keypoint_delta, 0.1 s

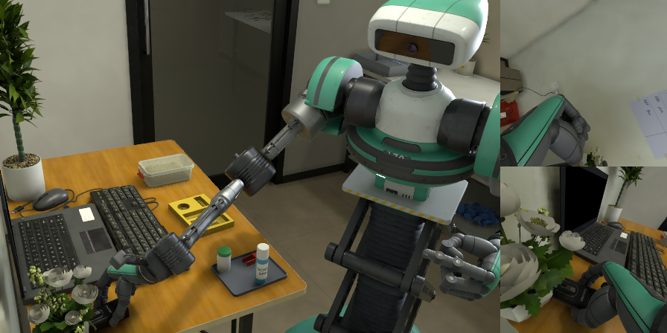R -254 737 764, -34 90 -27, -64 -1 77, 44, tips 15 16 125, 24 76 126, 6 75 126, -10 40 66, -21 39 60. L 292 433 588, -98 -13 11, 14 -22 96, 0, tips 21 -44 80, 17 -47 124, 6 -44 74, -10 -41 66, -22 -38 60. Base. Camera 760, 2 45 89, 100 -5 0

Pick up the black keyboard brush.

R500500500490500511510500488t500505498i500498500m500497499r500500500l500500500 L500500500t500500500i500499500m500500500r500500500l500500500 B500500500
